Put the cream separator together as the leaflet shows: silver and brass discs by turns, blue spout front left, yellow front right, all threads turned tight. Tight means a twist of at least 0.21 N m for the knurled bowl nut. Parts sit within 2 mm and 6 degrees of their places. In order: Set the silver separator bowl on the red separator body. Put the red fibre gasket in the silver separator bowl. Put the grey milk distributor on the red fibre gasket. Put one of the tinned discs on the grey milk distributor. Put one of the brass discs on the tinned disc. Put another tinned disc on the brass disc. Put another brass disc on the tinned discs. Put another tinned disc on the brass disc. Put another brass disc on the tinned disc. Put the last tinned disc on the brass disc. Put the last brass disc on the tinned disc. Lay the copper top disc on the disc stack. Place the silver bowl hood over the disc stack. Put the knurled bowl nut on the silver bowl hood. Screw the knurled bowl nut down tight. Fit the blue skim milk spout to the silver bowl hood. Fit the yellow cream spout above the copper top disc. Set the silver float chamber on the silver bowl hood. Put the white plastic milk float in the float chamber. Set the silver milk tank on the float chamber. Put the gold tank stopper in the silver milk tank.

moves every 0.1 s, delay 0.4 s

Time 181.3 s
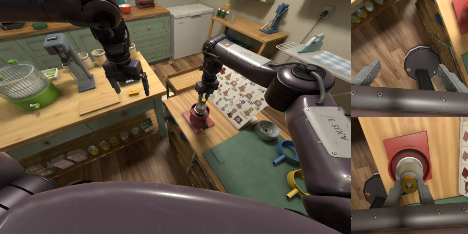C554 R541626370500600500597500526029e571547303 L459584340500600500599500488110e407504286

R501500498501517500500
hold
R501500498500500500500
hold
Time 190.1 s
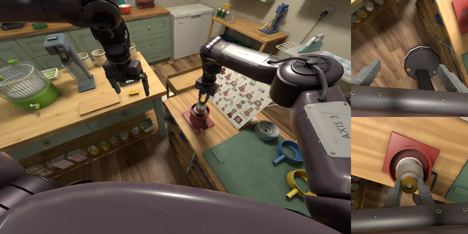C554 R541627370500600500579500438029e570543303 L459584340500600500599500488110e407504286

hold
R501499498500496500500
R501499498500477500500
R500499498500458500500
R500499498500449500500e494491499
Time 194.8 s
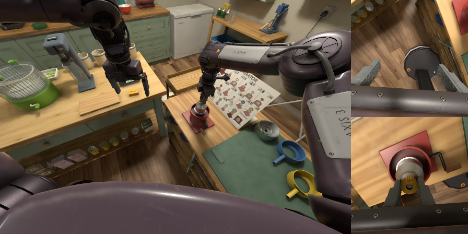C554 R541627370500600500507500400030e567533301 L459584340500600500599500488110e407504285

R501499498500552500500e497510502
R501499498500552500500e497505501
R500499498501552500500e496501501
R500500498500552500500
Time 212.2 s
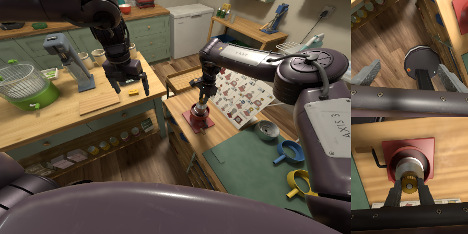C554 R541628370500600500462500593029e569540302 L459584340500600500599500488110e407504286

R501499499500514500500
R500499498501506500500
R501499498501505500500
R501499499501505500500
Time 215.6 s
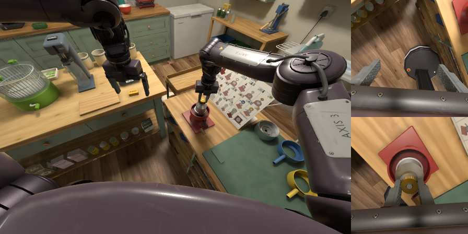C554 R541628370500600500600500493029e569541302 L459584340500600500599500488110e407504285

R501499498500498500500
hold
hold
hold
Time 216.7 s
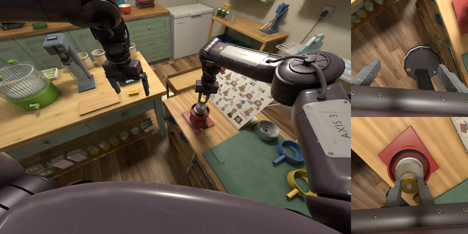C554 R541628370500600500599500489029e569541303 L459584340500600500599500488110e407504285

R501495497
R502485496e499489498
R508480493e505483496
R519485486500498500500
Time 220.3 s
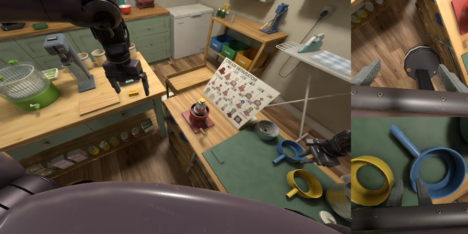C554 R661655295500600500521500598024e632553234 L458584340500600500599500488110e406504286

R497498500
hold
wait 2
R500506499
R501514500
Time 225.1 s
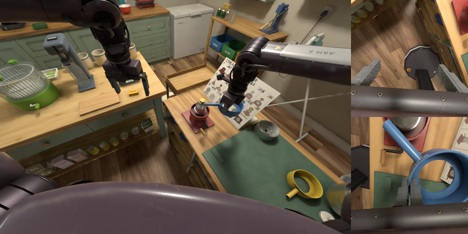C554 R561618346500600499574501567003e601528286 L459584340500600500599500488110e407504286

R463499517e454503514
R473499512501501500500e465506509
R487499506e480505505
R498499500
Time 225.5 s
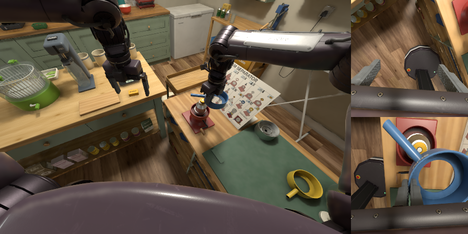C554 R541614356500600499583501556003e581526295 L459584340500600500599500488110e407504286

R502499498
hold
hold
hold
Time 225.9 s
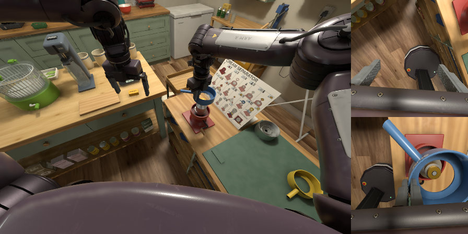C554 R529614362500600500585500553003e568527299 L459584340500600500599500488110e408504285

R501499498
R502499498
hold
hold
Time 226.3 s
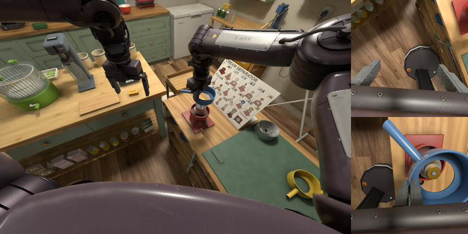C554 R528614362499600500585501553003e567527299 L459584340500600500599500488110e407504285

hold
hold
R501502498
R501507498
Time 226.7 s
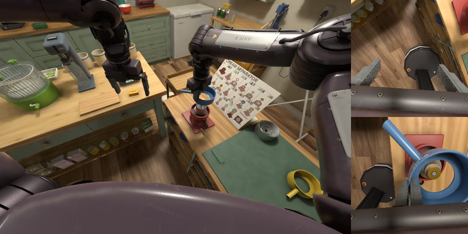C554 R529614362500600500585500553003e568527299 L459584340500600500599500488110e407504285

R502518498
R502527499
R501531499
R501530499
R501527498
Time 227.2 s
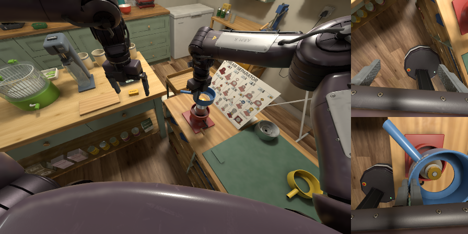C554 R529616362499600500585501553003e568528300 L459584340500600500599500488110e407504285

R501523498
R501518499
R501514498e494508502
R501509498
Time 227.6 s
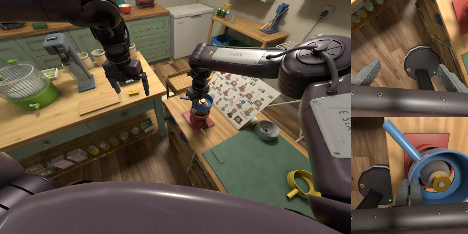C554 R529630362500600500585501553003e568535302 L459584340500600500599500488110e407504285

R500506498
R501503499
hold
R501499499
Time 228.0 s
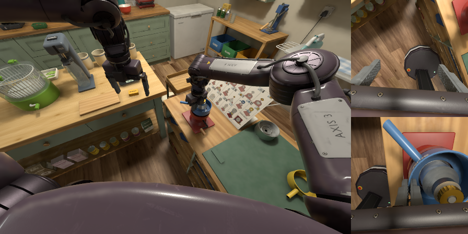C554 R529639362500600500585500553003e567540303 L459584340500600500599500488110e407504285

R501499498
hold
hold
hold
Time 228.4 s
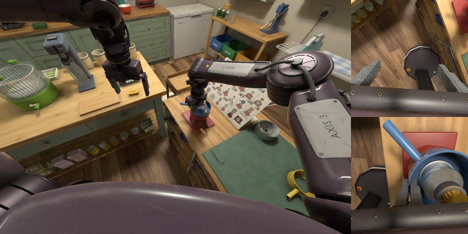C554 R529641362500600500585500553003e566542303 L459584340500600500599500488110e407504285

hold
hold
R502498498
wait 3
R501499499501500500512
hold
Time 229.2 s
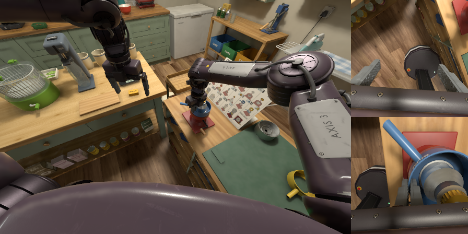C554 R529641362500600500585500553003e567542303 L459584340500600500599500488110e407504285

hold
hold
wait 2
R501493498
R501480498
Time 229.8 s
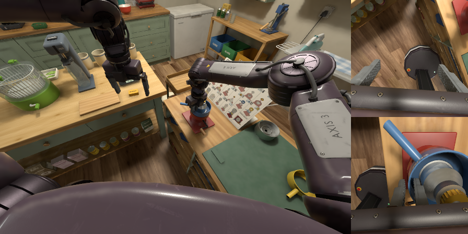C554 R529641363500600501585500553015e567542303 L459584340500600500599500488110e407504285

R505471495
R511471489
R521481482499501500500
R530495475499503500500e533490489
R537504470500505500500
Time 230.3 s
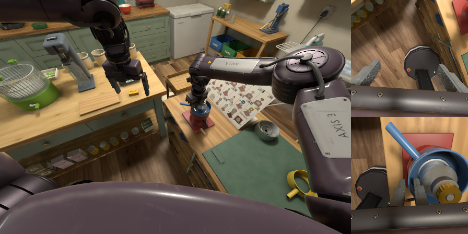C554 R529636362500600501585500553015e568539302 L459584340500600500599500488110e407504285

R540508467500506500500
R541509466500507500509
R540509466499507500500e538502478
R540509466499506500500e535502476
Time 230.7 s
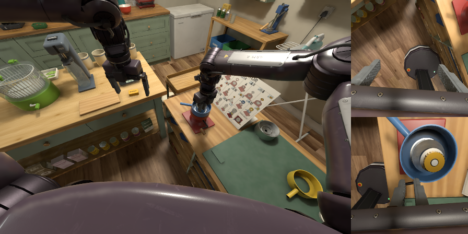C554 R540630354500600500586500550015e580533298 L459584340500600500599500488110e407504286

R540509466500506500500e535504473
R540510467500507500500e533505471
R540510467500507500500e533513468
R540509466500506500500e532517464
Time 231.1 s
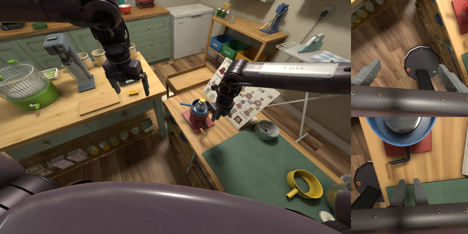C554 R557634340500600500591500541015e599533289 L459584340500600500599500488110e407504286

R541509466499506500500
R540509466499507499500
R539509467500507499500e523518457
R540509467500506500500
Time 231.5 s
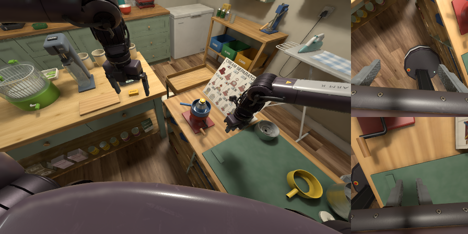C554 R575638325499600501595500532024e615536275 L459584340500600500599500488110e407504286

R540509467500506500500
R539509467500507500500
R539509467500507499500
R539509466500506499500
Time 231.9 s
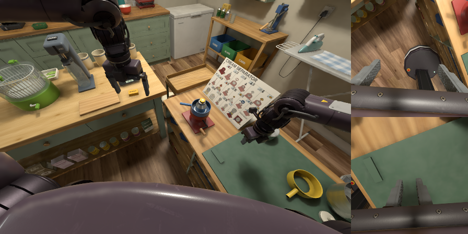C554 R593643311500600500598500522024e627543255 L459584340500600500599500488110e407504286

R539509467500506500500
R540509467500507500500
R540509467500507499500e495506467
R539509467500507499500e495499472
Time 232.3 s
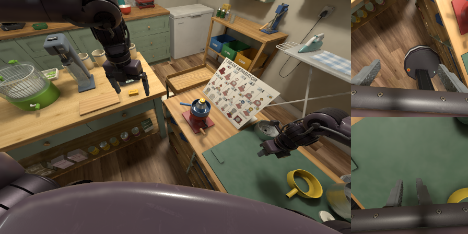C554 R611647296500600501599500512024e632551233 L459584340500600500599500488110e407504286

R539509467499506499500e494499476
R534507470500505500500
R527505477
R517504485
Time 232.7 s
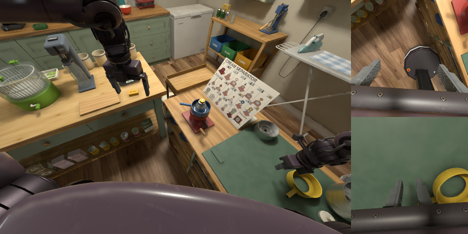C554 R629652282500600501600500502024e630557214 L459584341500600500599500488110e407504287

R506501494
R500499498
hold
hold
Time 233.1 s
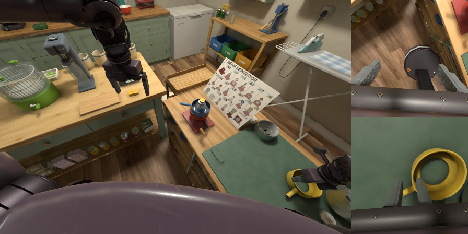C554 R643655270499600501600501496024e628557204 L458584341500600500599500488110e407504287

hold
hold
R497499500
hold
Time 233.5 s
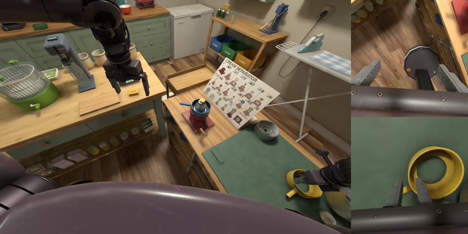C554 R644655270500600501600500496024e627556203 L458584341500600500599500488110e407504287

hold
hold
R499506499
R500514499
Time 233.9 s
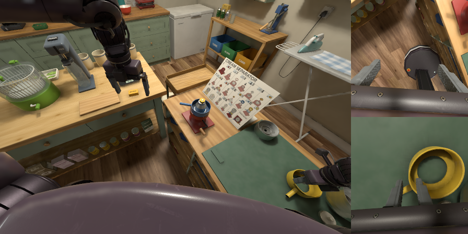C554 R643655270500600501600500496024e627556204 L458584341500600500599500488110e407504287

R500517499
R499517499
R499513499500500499500
R499507500
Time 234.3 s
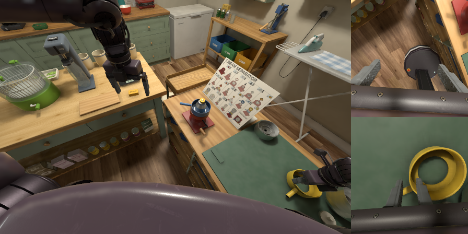C554 R643658270500600500600500496024e628556204 L459584341500600500599500488110e407504287

R499503499
hold
hold
R499498499500500500476
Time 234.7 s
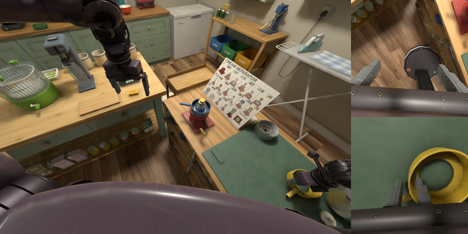C554 R643665270500600500600500496024e629556208 L458584341500600500599500488110e407504287

hold
hold
hold
hold
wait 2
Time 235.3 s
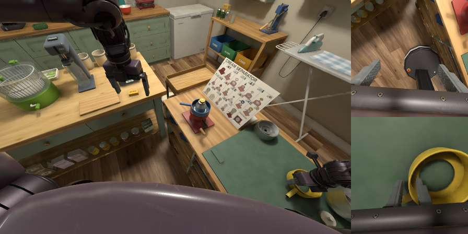C554 R643665270500600500600500496024e629556208 L458584341500600500599500488110e407504287

hold
R496489502
R490480506
R479478516500498500500
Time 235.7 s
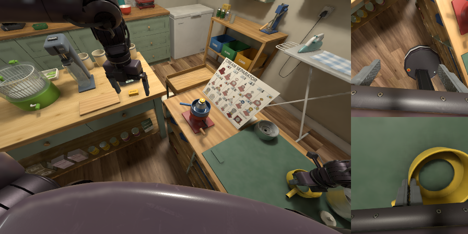C554 R643665270500600500600500496003e629556208 L458584341500600500599500488110e407504287

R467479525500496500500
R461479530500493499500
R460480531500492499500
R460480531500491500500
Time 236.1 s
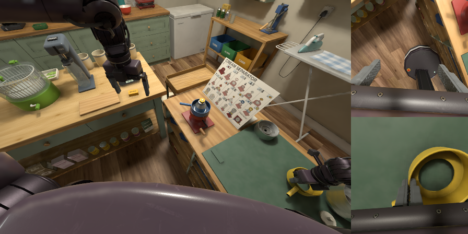C554 R640660272500600500600500496003e628556207 L458584341500600500599500488110e406504287

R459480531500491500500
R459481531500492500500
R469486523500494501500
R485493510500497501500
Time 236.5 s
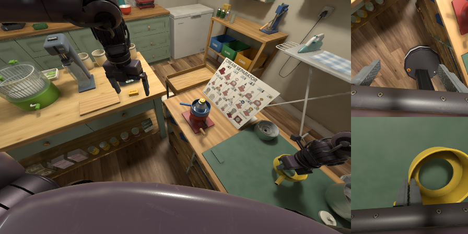C554 R624651285500600500600500507000e631555215 L458584341500600500599500488110e407504286

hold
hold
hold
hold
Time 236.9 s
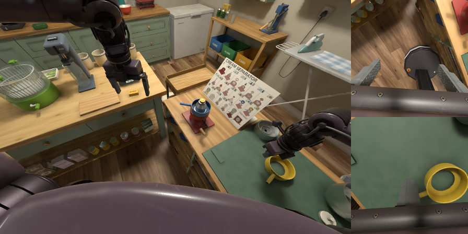C554 R610645297500600500598500518000e633553230 L459584340500600500599500488110e407504286

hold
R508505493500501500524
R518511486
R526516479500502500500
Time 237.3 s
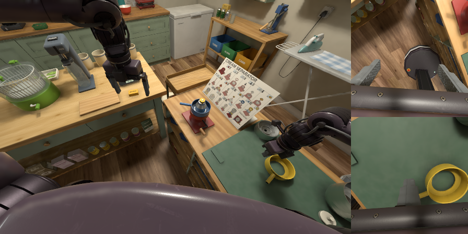C554 R609644297500600500598500518000e632553231 L459584340500600500599500488110e407504286

R531519477
R527518479500502499500
R520512485500502499500
R510506492
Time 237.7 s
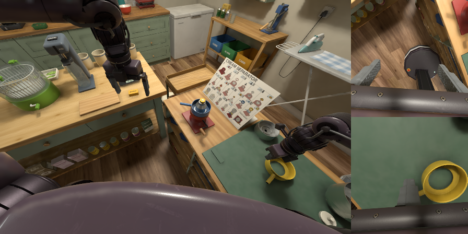C554 R615648293500600500599500516000e632553227 L459584340500600500599500488110e407504286

R502501497
hold
hold
R497506500
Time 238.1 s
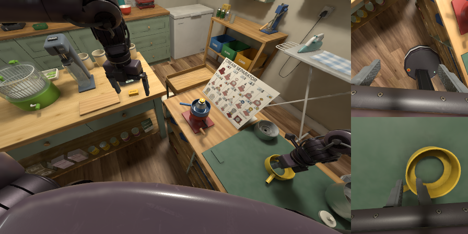C554 R626655286500600500599500513024e631554220 L458584341500600500599500488110e406504287

R495514500
R494518500
R494517501
R496513500
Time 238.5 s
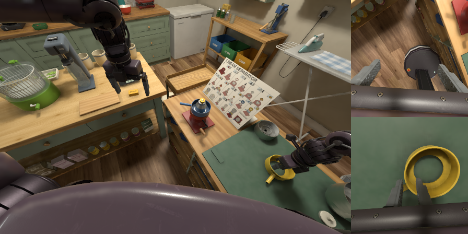C554 R626656285500600500599500513024e632554219 L459584340500600500599500488110e407504286

R498507499
R499502498
R499500499
hold
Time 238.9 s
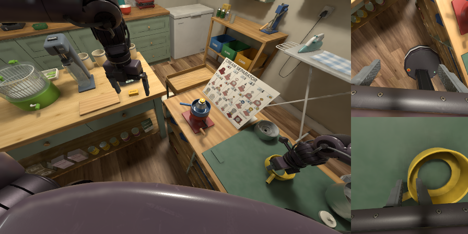C554 R624663286500600500599500514024e632554223 L459584340500600500599500488110e407504286

R499499500500500500476
hold
hold
hold
hold
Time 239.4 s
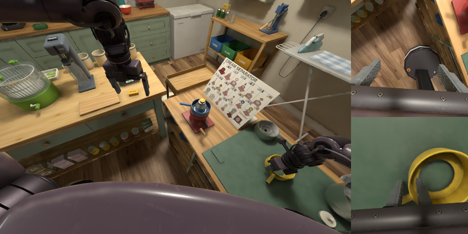C554 R624665286500600500599500513024e632555224 L459584340500600500599500488110e407504286

hold
hold
hold
R496488502
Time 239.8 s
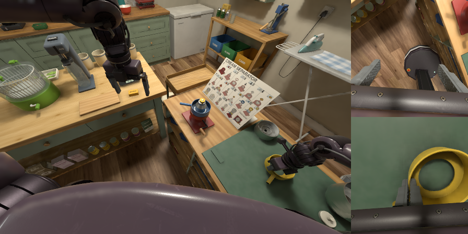C554 R624665286500600500599500513002e632555224 L459584340500600500599500488110e407504286

R491478506
R479475515500498500500
R467476523500495500500
R461476529500493499500
R460476531500493499500e499496541
R461476531500492500500e497493543
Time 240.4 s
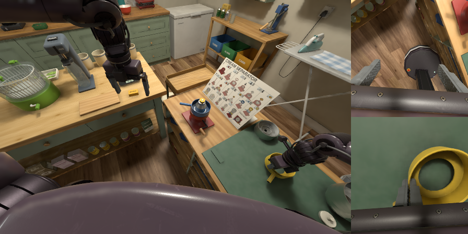C554 R622661287500600500599500514002e632554224 L458584340500600500599500488110e406504286

R461476530500492500500e492491543
R461476529500492500500
R460476530500492500500
R459476530500492500500e482482546
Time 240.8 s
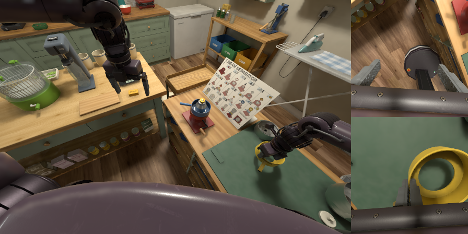C554 R606651299500600500598500522002e632553236 L458584340500600500599500488110e407504286

R459476530501492500500e476472546
R461476531501493499500e471468544
R461476530500493499500e468473541
R461475530500492500500e465474537
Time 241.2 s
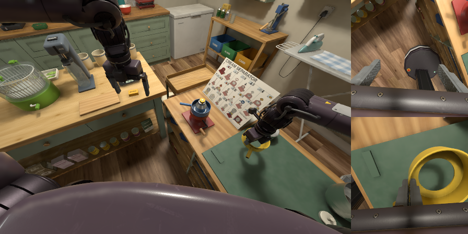C554 R589640313500600499594500534002e628550255 L459584340500600500599500488110e407504286

R461476530501492500500e464478533
R461476530501492500500e462484531
R461476529500492500500e458483528
R461476530501492500500e454481525
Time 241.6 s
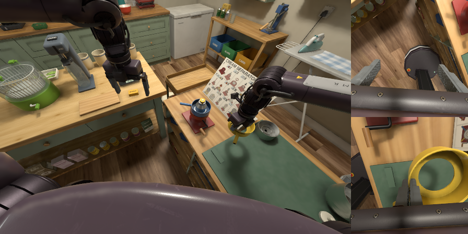C554 R572630327500600499590500545002e616537273 L459584340500600500599500488110e407504286

R461478530501492499500e452486523
R460485531501492499500e449495523
R460492531501492500500e448503522
R466498526501495500500e453507518
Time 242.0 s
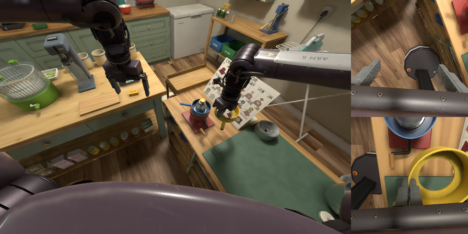C554 R555620341500600499583501555002e600528287 L459584340500600500599500488110e407504286

R475501519501498500500e462507512
R488500509501499500500
R498499501
hold
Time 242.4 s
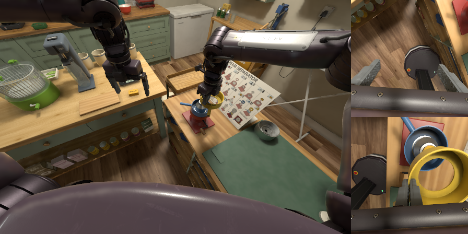C554 R537614355501600499576500565002e579525296 L459584340500600500599500488110e407504286

R502499498
hold
R501502498500503500500
R502507498500505500500
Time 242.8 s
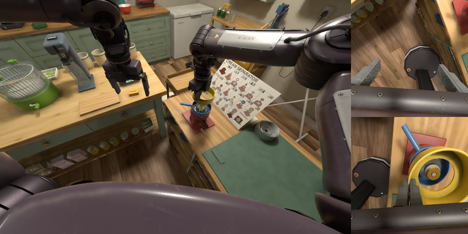C554 R530614361501600500574500567002e570526298 L459584340500600500599500488110e407504285

R502516498
R502523498
R502525498
R501521499
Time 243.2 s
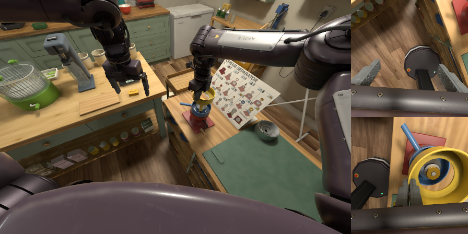C554 R530615361500600500575500566002e570527299 L459584340500600500599500488110e407504285

R501516499
R501512498501501499500
R501508498
R501505498500500500500
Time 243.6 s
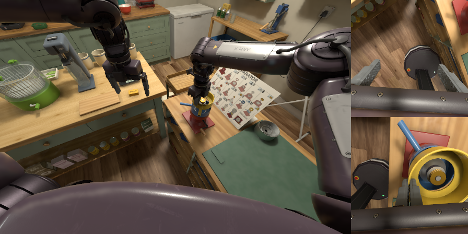C554 R530624360500600499577500564002e570532300 L459584340500600500599500488110e407504285

R501503498
hold
hold
R501499499
